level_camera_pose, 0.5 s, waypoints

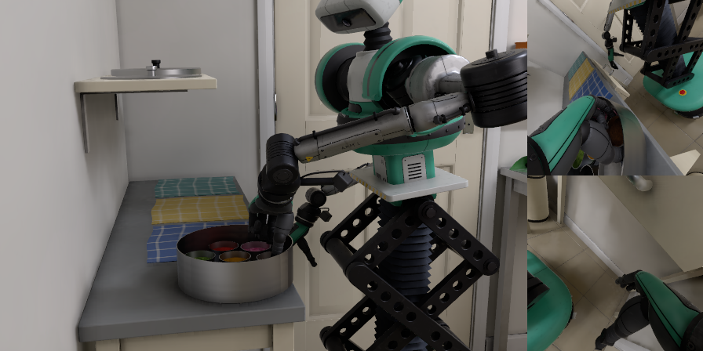R 84 607 1523, 16 99 6, -93 17 -32, 96, tips 15 -12 123, 21 106 124, 4 106 125, -13 107 122, -28 104 102. L 13 346 929, -14 99 -2, 0 -2 -100, 38, tips 15 -10 124, 15 -83 126, 6 -43 74, -10 -40 64, -22 -39 58. Base. Camera 1211, 0 21 98, 100 2 0
R521652631516599506407517468096t500500500i500500500m500500500r500500500l500500500 L503587482486599498500498400038t500500500i500500500m500500500r500500500l500500500 B500500500

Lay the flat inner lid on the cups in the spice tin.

L503571482486599499500499400039r500500501l500500501
